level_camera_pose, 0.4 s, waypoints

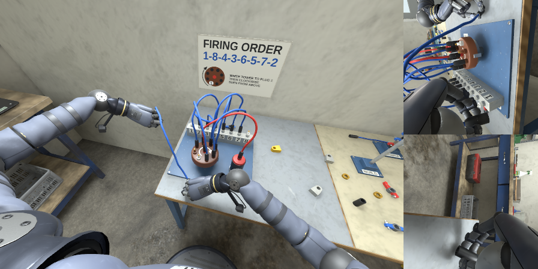R -41 610 266, -37 73 57, -84 0 -54, 12, tips 16 33 124, 24 59 125, 7 61 125, -10 43 56, -22 42 51. L -198 460 506, 35 63 69, -82 -16 55, 10, tips 15 -31 124, 24 -57 126, 6 -56 125, -10 -43 55, -22 -42 51. Base. Camera 637, 0 74 67, 100 0 0
R490653317463573557416500446012t500500500i500500500m500500500r500500500l500500500 L450615377535563569418484555010t500500500i500500500m500500500r500500500l500500500 B500500500

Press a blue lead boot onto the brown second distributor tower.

R490653317463573557416500446025t500491500i500510500m500509500r500499501l500500502 L450615377535563569418484555000t502482494i498509497m499509496l501501501
